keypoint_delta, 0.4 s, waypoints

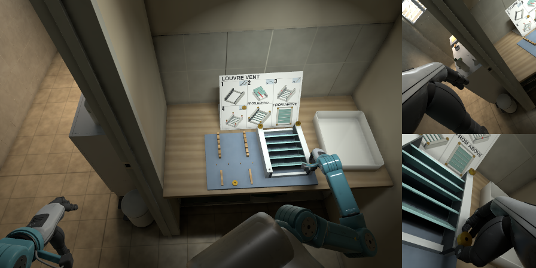R 467 1122 596, 1 100 -1, 27 1 96, 25, tips 15 26 123, 21 67 125, 4 66 125. L -333 638 176, 1 100 0, 18 0 -98, 96, tips 15 12 123, 21 -106 124, 4 -106 125. Base. Camera 1216, -3 82 57, 100 4 0

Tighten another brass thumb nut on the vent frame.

R502499499539500503457500497t500499501i500502500m500502501 L500500501 B500500500
